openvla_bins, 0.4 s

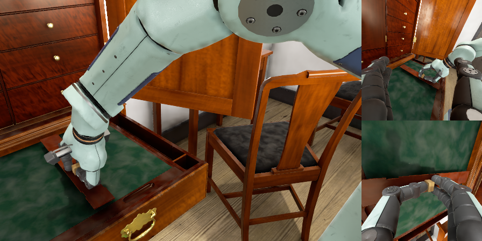R -240 127 722, -33 58 75, -57 -75 33, 9, tips 0 3 167, 15 34 181, -15 34 180. L -391 21 471, 40 -39 83, 89 -7 -46, 152, tips 0 92 177, 15 -91 178, -15 -91 178. Camera 1305, 1 -87 -49

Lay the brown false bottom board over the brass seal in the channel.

143 116 142 131 126 129 0 128 128 128 128 128 128 128 128 128 128 128 128 128 128 128 255 128 128 128 128 128 128 128 128 128
